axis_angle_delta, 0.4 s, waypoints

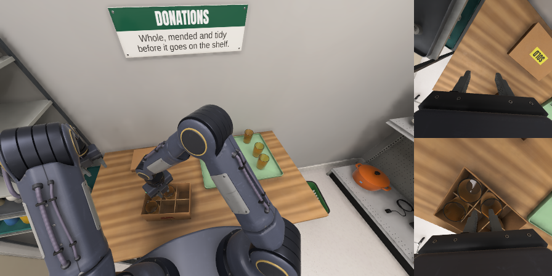R 380 96 120, 1 -2 -100, 54 -84 2, 26. L 535 371 192, 0 0 -100, 46 -89 0, 57. Base. Head -15 47. Camera 50 -19 799, 65 -18 -74, -26 -96 0

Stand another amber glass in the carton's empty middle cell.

right position: 1.0 -7.2 3.2; rotation: -0.24 0.89 -0.38 0.1
left position: 0.0 0.0 0.0; rotation: 0.99 -0.13 0.07 0.1
base: 0.0 0.0 0.0
